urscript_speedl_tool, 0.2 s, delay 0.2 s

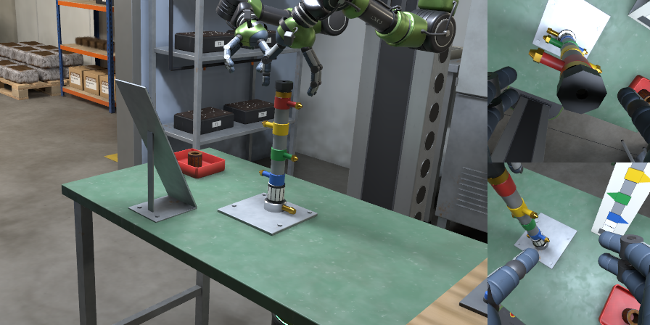R 16 231 1480, -11 64 -76, -99 0 14, 57, tips 0 -38 146, 12 37 146, -12 36 146. L 118 240 1297, -5 100 2, -92 -6 38, 97, tips 0 57 146, 12 -57 147, -12 -57 147. Base. Camera 563, 2 32 95, 100 -5 0

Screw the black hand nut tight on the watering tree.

speedl(in_tool([0.000, 0.000, 0.000, 0.00, 0.00, 0.00]), a=5) # right
rq_move(138) # right
set_thumb([0.000, 0.000, 0.000]) # right
set_index([0.000, 0.000, 0.000]) # right
set_middle([0.000, 0.000, 0.000]) # right
speedl(in_tool([0.003, 0.003, -0.001, 0.07, 0.00, -0.05]), a=5) # left
rq_move(125) # left
set_thumb([0.000, -0.035, -0.001]) # left
set_index([0.000, 0.034, 0.000]) # left
set_middle([0.000, 0.032, 0.000]) # left
set_base([0.000, 0.000, 0.00])
